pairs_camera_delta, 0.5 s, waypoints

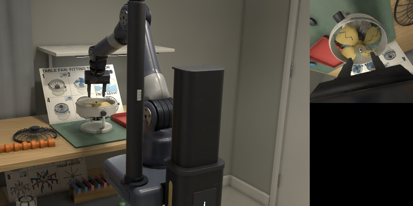R -274 -43 1804, -13 79 60, -97 3 -25, 56. Base. Camera 1416, 3 -97 -24

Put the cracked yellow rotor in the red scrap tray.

position x=-2 y=+43 z=+11 rotation rx=-0.1 ry=+0.0 rz=-0.1 grip=+1 | base forward=+0 left=+0 turn_left=+0.0
